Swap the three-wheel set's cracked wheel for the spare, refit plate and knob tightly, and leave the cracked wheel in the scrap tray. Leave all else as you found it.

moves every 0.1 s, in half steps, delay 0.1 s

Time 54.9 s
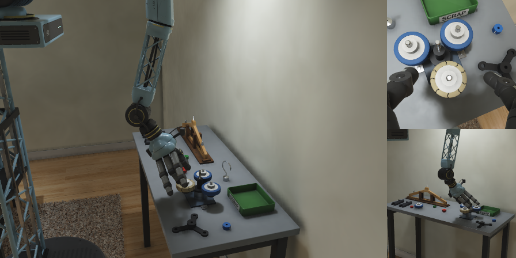C522 R492657523558581491489497401102t500437676i530624657m500561678r470625657e472490539

R501520501501498499500t500508500m500495500
R503536503t500511500m500492500
R501548501t500510500m500490500e502530504
R501548501m500489500
R500540503t500504500m500489500
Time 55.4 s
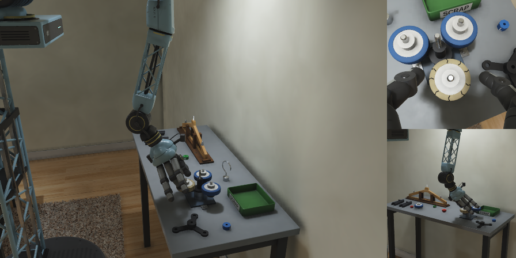C522 R492666523558581492489498401080t500448676i530624657m500551678r470625657e473499539

R500526500t500505500m500490500
R499514499m500495500
R500506500t500504500m500501500
Rt500501500m500498500
Rt500509499i500498502m500484497r500497503
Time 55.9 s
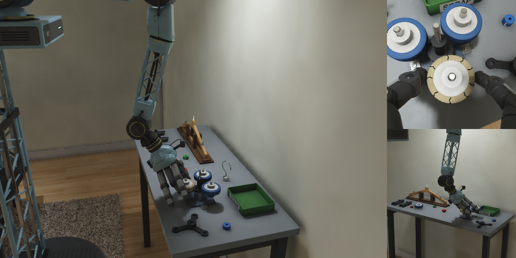C522 R492669523558581492489498401070t500452676i530624657m500545678r470625657e473502539

Rt500517497i500494505m500470493r500493506
Rt500524495i500493506m500463489r500493506
Rt500521496i500492506m500467491r500492506
Ri500492506m500468492r500492506
Rt500518497i500492506m500471493r500492506
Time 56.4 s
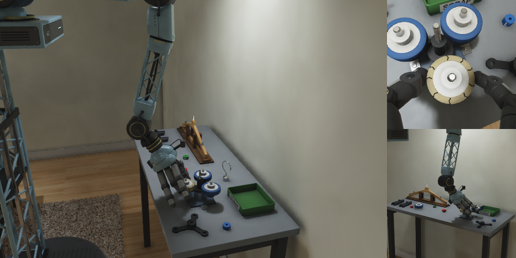C522 R492669523558581492489498401065t500454676i530615665m500542678r470615665e473502539

Rt500517497i500492505m500473494r500492505
Rt500516497i500492505m500475494r500492505
Rt500515498i500492505m500476495r500492505
Ri500513491r500513491
Ri500513491r500513491
